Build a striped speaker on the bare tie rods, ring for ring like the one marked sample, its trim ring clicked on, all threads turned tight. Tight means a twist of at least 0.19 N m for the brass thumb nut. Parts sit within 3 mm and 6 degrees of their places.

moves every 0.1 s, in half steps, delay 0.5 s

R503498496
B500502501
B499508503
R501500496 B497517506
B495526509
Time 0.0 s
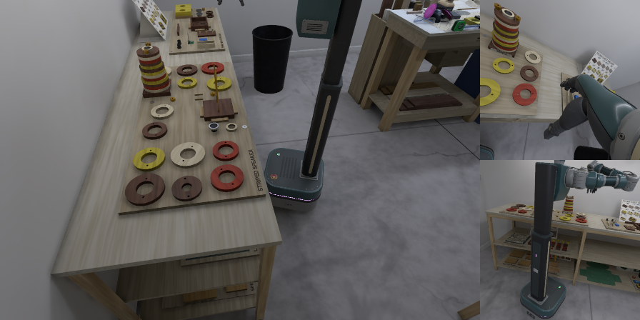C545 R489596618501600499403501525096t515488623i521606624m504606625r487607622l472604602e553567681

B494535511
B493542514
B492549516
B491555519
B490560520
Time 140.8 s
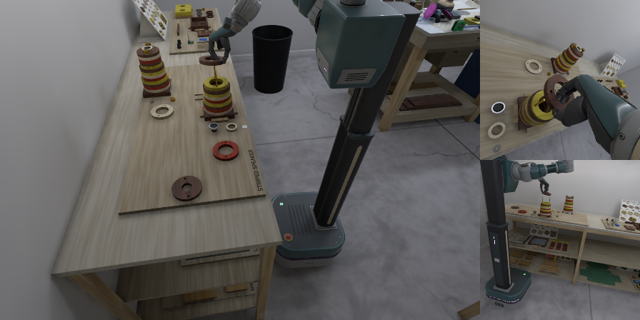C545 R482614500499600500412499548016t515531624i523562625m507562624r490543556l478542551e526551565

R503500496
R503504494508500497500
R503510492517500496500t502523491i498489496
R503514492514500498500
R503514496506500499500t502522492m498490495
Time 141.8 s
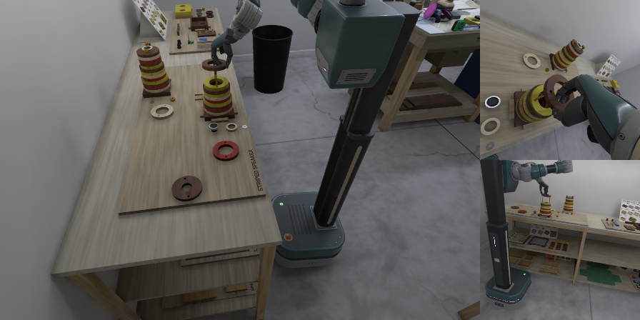C545 R483619500502600508412498548016t515531624i523562625m507562624r490543556l478542551e521551562

R503488496e506490501
R502482498
R502484498t504524491
hold
hold
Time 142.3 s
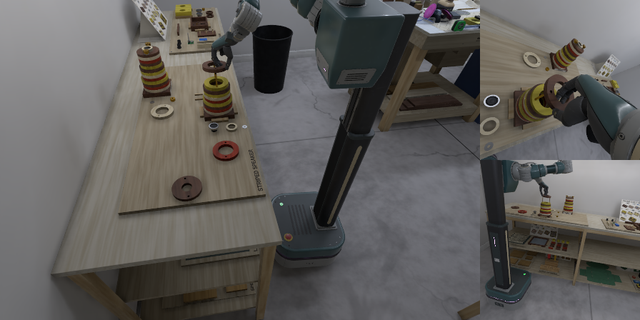C545 R483620500502600508412498547016t514531624i523562625m506562624r490543556l478542551e521552562

hold
R503502494510500499500
R501506492518502499500
R499512490514502500500
R501514494t503523491m500489495
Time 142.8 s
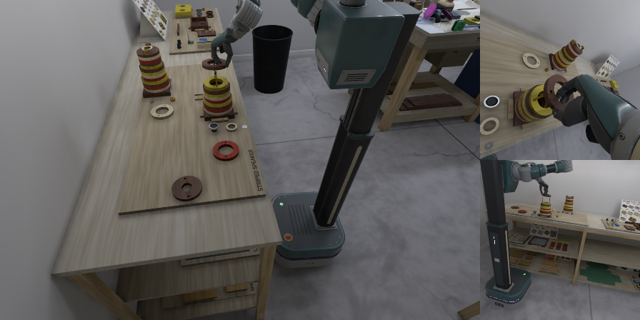C545 R483618500502600508412498547016t515531624i523562625m506562625r490543556l478542551e522550562

R504508501
hold
hold
hold
R503506496502500498500
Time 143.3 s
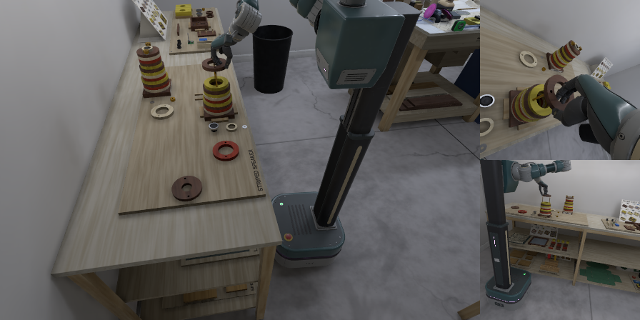C545 R483619499503599517412494548016t515531624i523562625m506562625r490543556l478542551e517549557

R503512496505500497500
R503512496
R503506496
R503502496
R501502496
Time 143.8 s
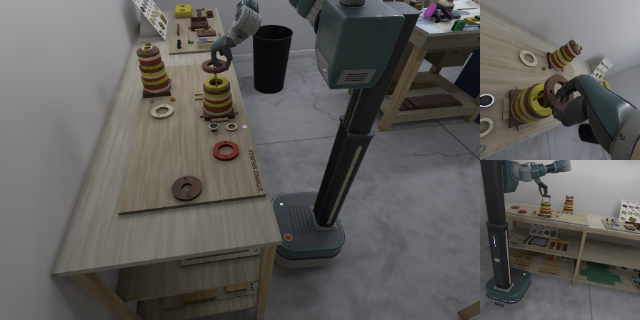C545 R483620499503599517412494548016t515531624i523562625m507562625r490543556l478542551e517549557

hold
R502500500
hold
R504498501
R505500497
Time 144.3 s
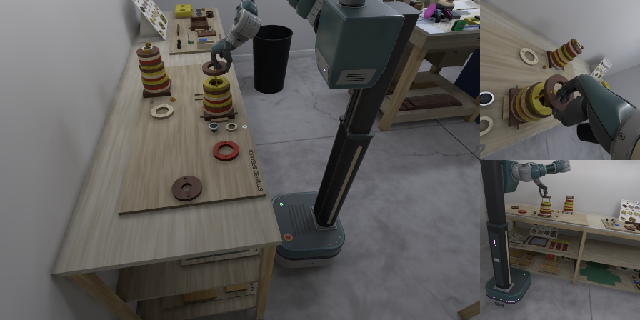C545 R483623499504598519412495548016t515531624i523562625m507562624r490543556l478542551e515550555

hold
R503504496
R503504496
Rt503525491m499490496
hold
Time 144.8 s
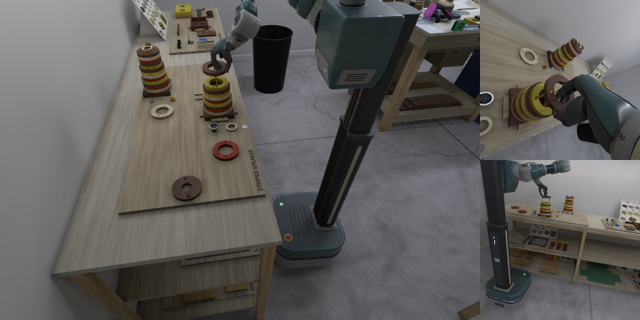C545 R483623500504598519412494548016t515531624i523561625m507562624r490543556l478542551e515550555

hold
R502496498
R502492498
Rt503524491i499489496
hold
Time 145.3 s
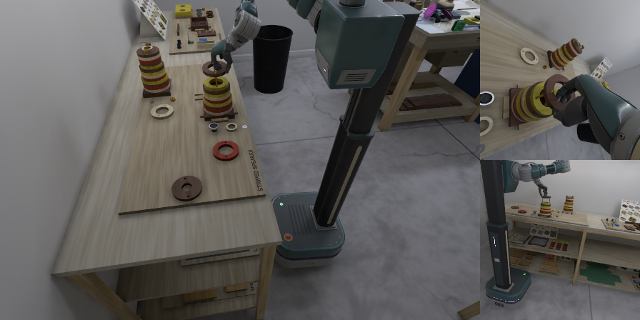C545 R483624499504598519412494548016t515531624i523561625m507562624r490543556l478542551e515551555

Rt503523491
R500500498t503523492m499491497
Rt503522492
R502500498i499490496
R506498499m499490496
R507498497
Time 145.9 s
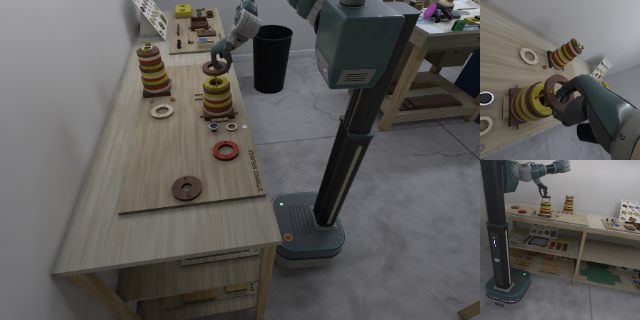C545 R483623499504598519412495548016t515531624i523561625m507562624r490543556l478542551e515550555

R505500495
R501502494t503523491i498489496m499489495
R501502496
R502504498t503524491i498488496
Rt504525490m499488495e504496503
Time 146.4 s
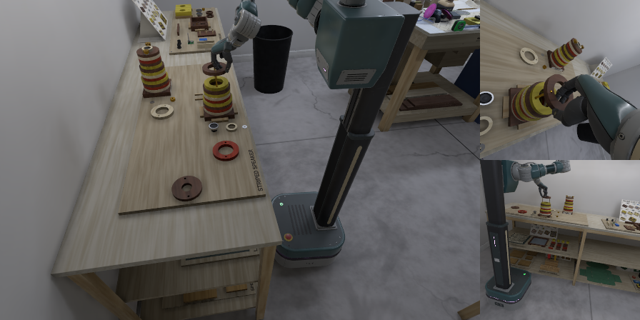C545 R483623500504598519412495548016t515531624i524562625m507562625r490543556l478542551e515551555

Rt504526490i498487496
hold
hold
R502520498t503524491
R502542498t503523491i499488496m498489495
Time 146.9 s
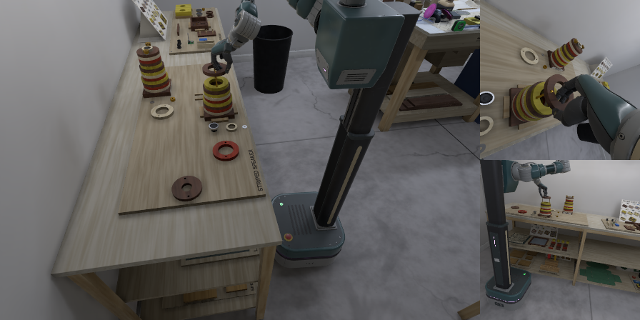C545 R483624499504598519412495548016t515531624i523562625m507562625r490543556l478542551e515551555

R502550498
R502542498500500500500t503517494i499492497m499492497
R503532496500500498500t501506498i500497499m501497499
R503522496502500498500t500499500i500501500m501500500
R503512496t500499500i500501500m501501500
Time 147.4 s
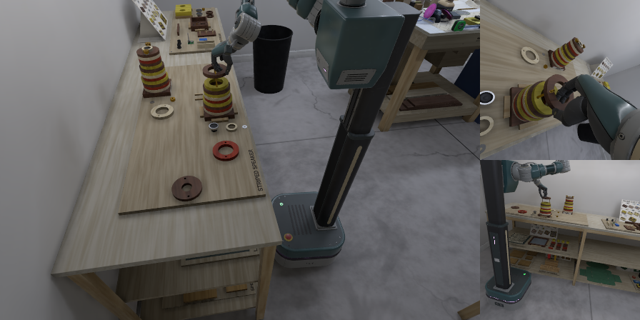C545 R483627499504598519412495548016t515531624i523562625m507562625r490543556l478542551e515551555

Rt500499500i500502500m500502500
R502500498t500499500i500502500m500503500
Rt500495500i500506500m500506500r500499501l500499501
Rt500492500i500508500m500508500r500497503l500500503
Rm499506500r500498506l500499504
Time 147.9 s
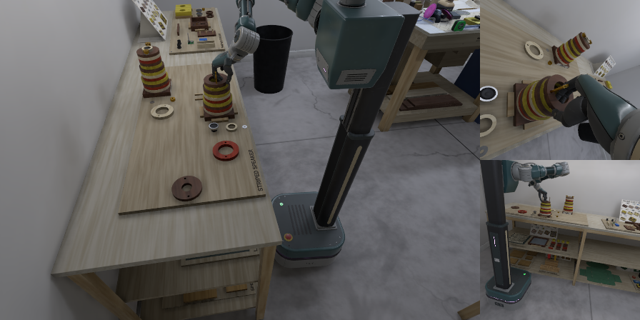C545 R483636499505598520412495548019t515529624i523563625m507563625r490543556l478542551e511557553

Rt501497500i501504500r500499504l501497504
R502494498r500500503l501498505
R502468498r500500502l500500503e511478506
R502438498r500500502l500501503e521462511
R503412494r500500502l501500502e527454512
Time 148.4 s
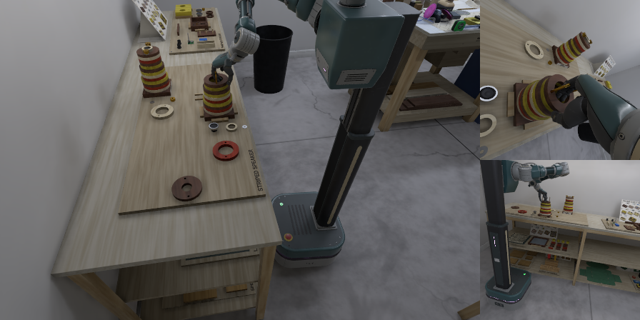C545 R483636499505598520412495548032t514523624i523570625m507570625r490540558l478541553e511557553

R506404487t500499500i500501500r500500503e523454507
R510418459498500500500t500504500i500498500m500498500r500500502e501456480
R513440425496498499500t500500501i500499500m500500501r500500502e475460448
R517468395496498501500t500505500i500498500m500498500r500501500e454462414
R519494382494498501500t500498500i500500501m500501500r500500501e451456392
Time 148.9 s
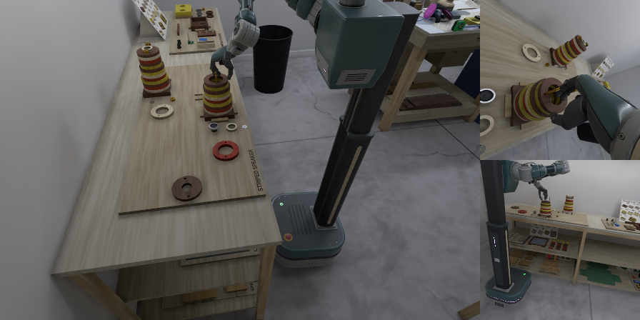C545 R483628499505598520412495548036t515521624i524573625m506572625r490540563l478540558e513553553

R521522382492500503500e450476386
R521542388492500503500i500501500e448508389
R519562400490498503500e450534398
R516578407490498503500e455548406
R516590417490498503500e458572417
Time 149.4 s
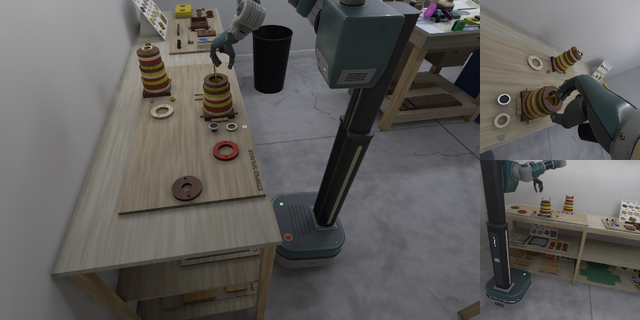C545 R486612482504599517412496547032t515524624i524571625m506571626r490540566l479539560e510541543

R515596423492498503500e462584426
R515600427492498503500e472582427
R515600427492498503500e483578425
R512598431490498503500e492578428
R511592439492498503500e496578443
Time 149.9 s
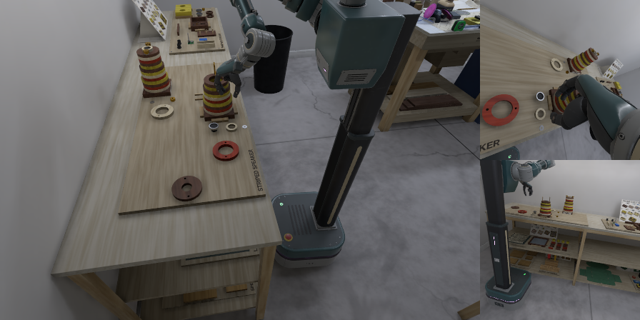C545 R490627455502600509412498547036t515521624i524572625m506572625r490540566l479539560e497543514

R508578457494498501500e499574464
R505560477
R503534492e499542504
Re501526506
hold
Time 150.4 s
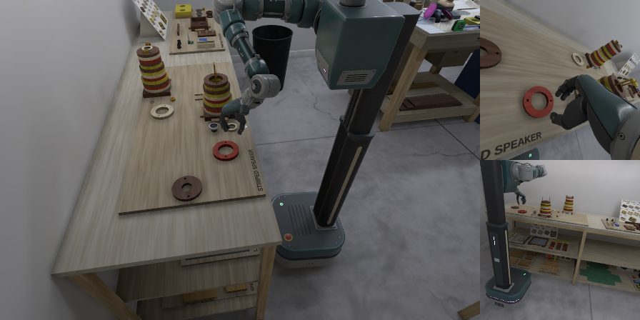C545 R493653436500600502411500545036t515521624i524572625m506572625r490540566l479539560e491565493

hold
hold
hold
R502516500e501526506
R504532501500498500500e502546512
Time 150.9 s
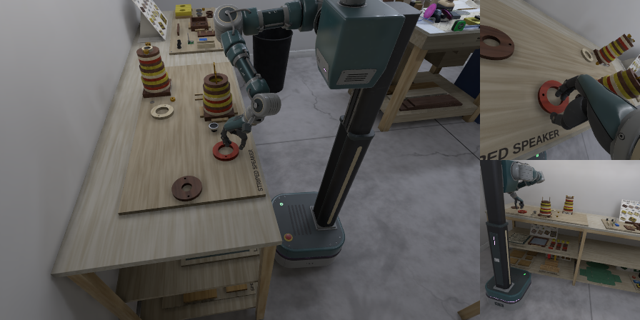C545 R494664432500600500411500545036t515521624i524572625m506572625r490540566l479539560e491578488

R504536501e503542508
R502528500t500502500i500497500m500497500e504528503
R502526498t500508500i500492500m500492500e504526503
R502524498t500506500i500494500m500494500e506530503
R502516500t500510498i499496499m500496498r500500499l500500499e505528507
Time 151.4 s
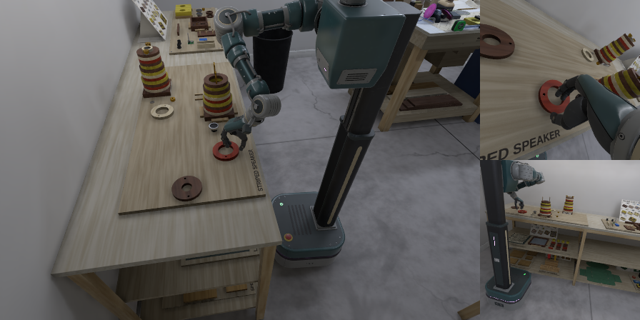C545 R494666432500600500411500545036t515521624i524572625m506572625r490540566l479539560e491580489

Rt502522493i498489497m500490496r500500497l500500497e503518510
Rt504533486i498483494m499484493
Rt504533486i498482494m499483493r500500497
Rr500500497l501501498
Rt504532485m499483493l501501498
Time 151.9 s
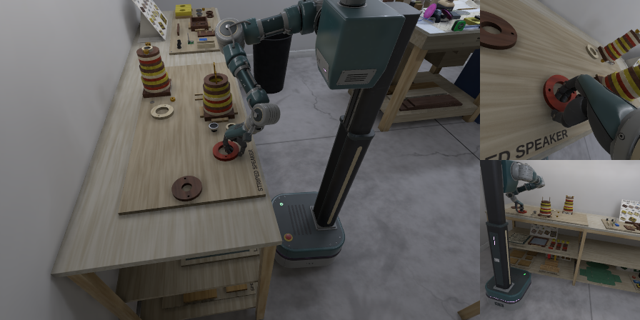C545 R494674432500600500410500544024t515527624i524566625m506566625r490540566l479539560e492589490

R502496498r500500497l501501498
R502468498i498482494r500500497l500500498
R501438504
R499412520500498500500t503531485r500501497l500500498
R496400538t503529486i498483493m500484492l500501498e490434551
R494394554500498500500t503528488i498484494m500485493e492422568
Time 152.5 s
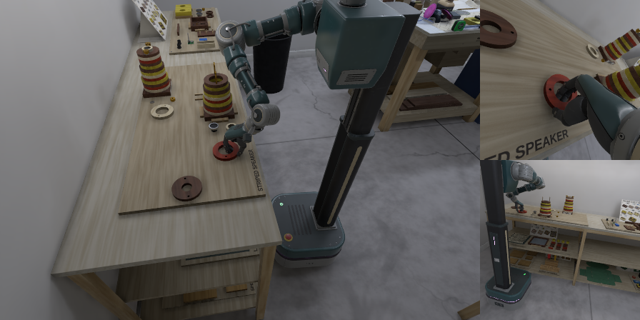C545 R494674432500600500410500544016t516533623i523564625m506564624r490540561l479540555e493592491

R492396566502496500500t502527488r500501499l500501499e501416577
R492396572502496500500i498485495m500486494l500501499e510398582
R490394571t502527489r500501499e522392584
R493400572502498500500r499501499e531418593
R491400574502496498500e541436605
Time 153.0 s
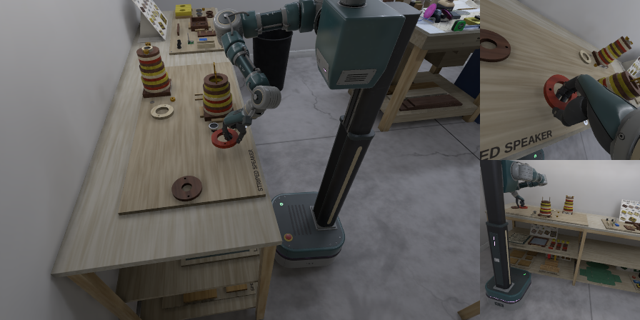C545 R493657436500600500410500543016t516533623i523564625m505564625r490540558l479541552e491582498

R490410583502496498500e554448615
R488426595500496500500t503526489i499486495r500501500e569466621
R486446607500496500500e583486634
R485464613502496500500e594506633
R485484617502496500500e603526622
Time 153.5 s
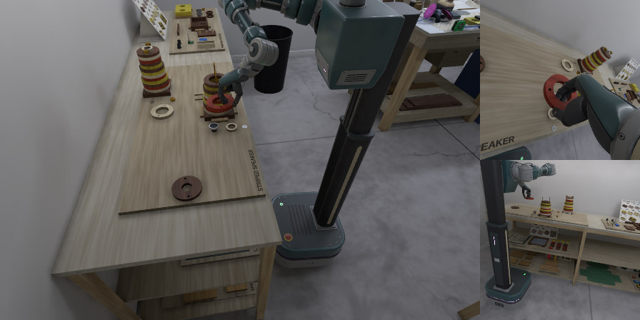C545 R491630455500600500409500541016t515533623i523564625m507564625r490542556l478542551e494558520

R486498611
R489512585500498500500
R494524556
R497524524
R499518506
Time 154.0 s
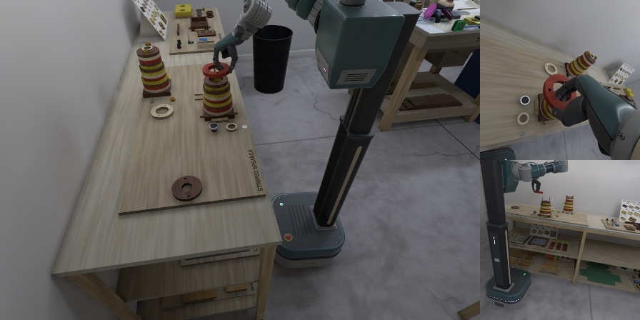C545 R487612481500600499407500537016t515532623i524563625m507564625r490543556l478542551e513551553

hold
R503502496
hold
hold
R503506494504506503500
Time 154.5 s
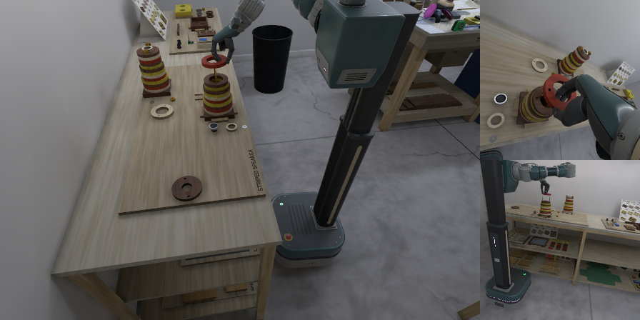C545 R484616501500600499406501535016t515532623i524563625m507564625r490543556l478542551e531559571

R503514492503512505500
R503518492
R503514496
R504508499502500500500
hold
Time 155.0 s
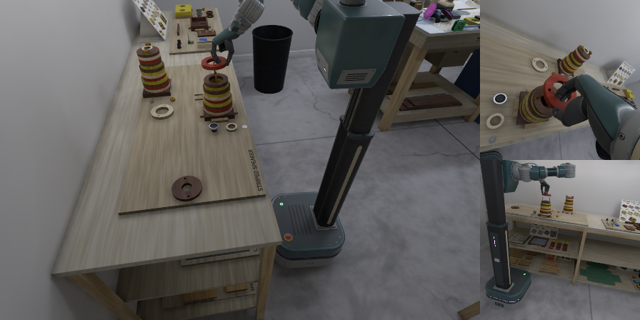C545 R484617501500600500407500536016t515532623i524563625m507564625r490543556l478542551e531560571

hold
Rt504526489
hold
R502504498
R502508498
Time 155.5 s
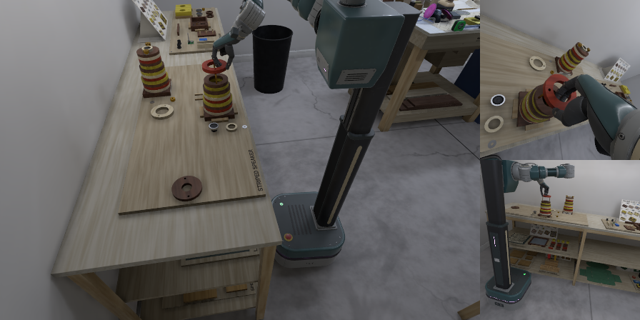C545 R484621501498600502408498540016t515532623i524563625m507564625r490543556l478542551e527561569

R502510498
R501506496
R501502496
R501500496
hold
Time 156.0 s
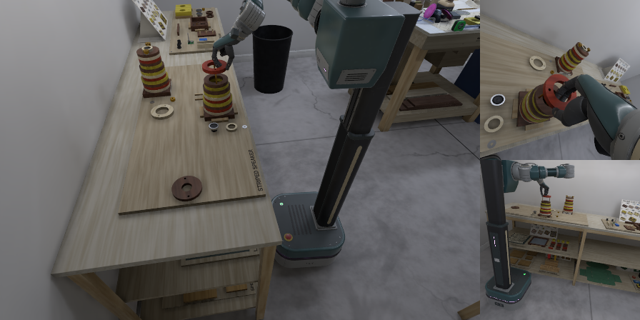C545 R484621501498600502408498540016t516532623i524563625m507564625r490543556l478542551e527561569

R500500500
R502500500
R504500501
R505500497
R505500495
R503502496
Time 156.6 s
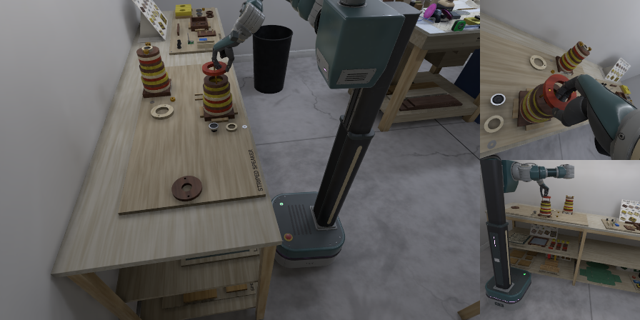C545 R484623501499600502408498540016t516532623i524563625m507564625r490543556l478542551e527562568

R502504498
hold
hold
hold
R503522496
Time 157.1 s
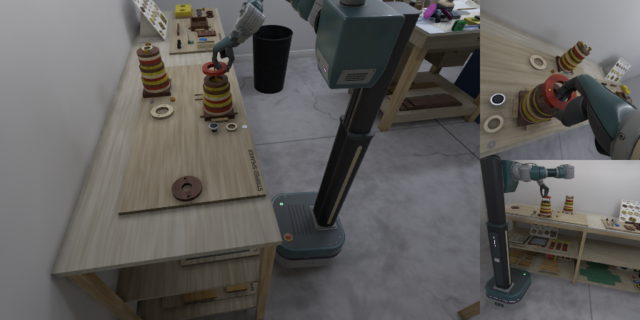C545 R484623501498600502408498540016t516532623i524563625m507564625r490543556l478542551e527562569

R503544496t503520493i498490497m499489495
R502546498t501507498i499496499m500496499
R502532498t500499500i500501500m500501500
R502514498t500499500
Rt500499500i500502500m500502500
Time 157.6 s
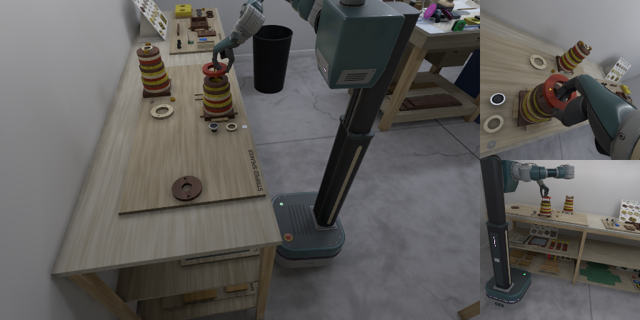C545 R484624501498600502408498540016t516532623i524563625m507564625r490543556l478542551e527562569

Rt500498500i500502500m500502500
Rt500494500i500506500m500506500r500499501l500499501
Rt500491500i500507500m500506500r500499504l500500503
Rt500493500i500505500l500499504
Rm499502500r500499507l501498506
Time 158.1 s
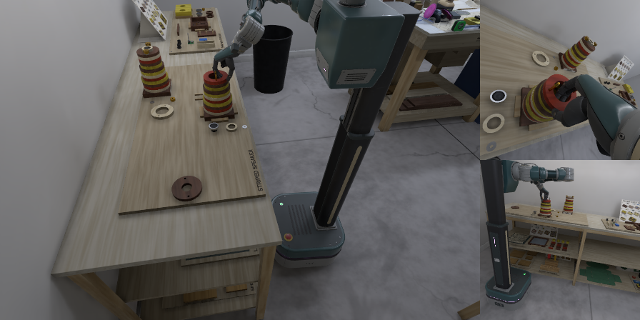C545 R484633501498600502408498540020t516530624i524565625m507565625r490543556l478542551e525567568

R503494496t500499501
R503466496r500499505l500499502
R500434498l501499502
R490410499t500501500l500500501e519460509
R474408496500502500500r500500501e508458499
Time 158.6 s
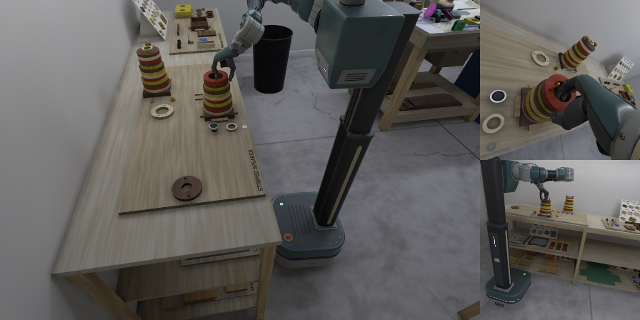C545 R484633501498600502408498540035t515522624i524572625m507572625r490541560l478541554e525567568

R432432494500506500500l500500501e485468482
R394466491500510500500e462482468
R374500492498512500500e450494456
R374524492498512500500
R386550493500512500500
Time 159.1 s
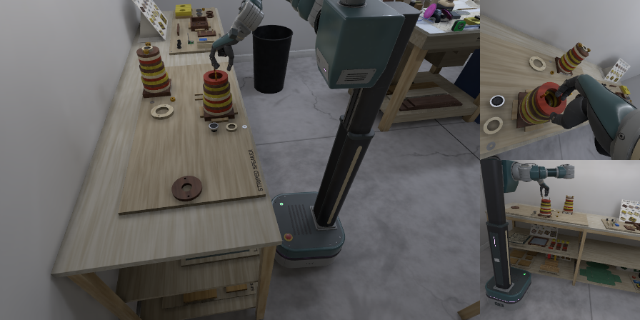C545 R482619501498600502409498540036t515521625i524572625m506572625r490540566l478539559e527562569

R398572493500512502500
R410592495500512502500e449542450
R420604494500512502500e453546449
R424608495500512502500e456552445
R426610493500512502500e458560441
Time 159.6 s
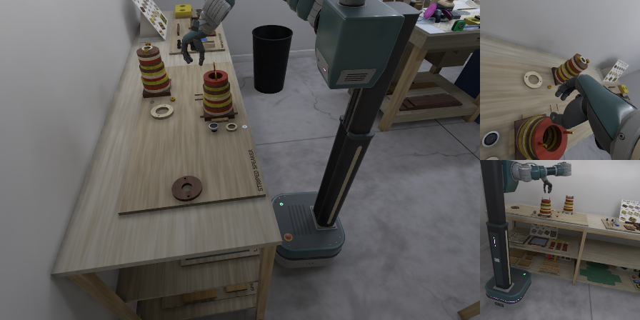C545 R453616499500600501413500549036t515522624i524572625m506572625r490540566l478539560e517557560

R430608494500510502500e461564436
R438606495500510502500e467566435
R460592496e477560448
R480568497e489544466
R496540499e498526486
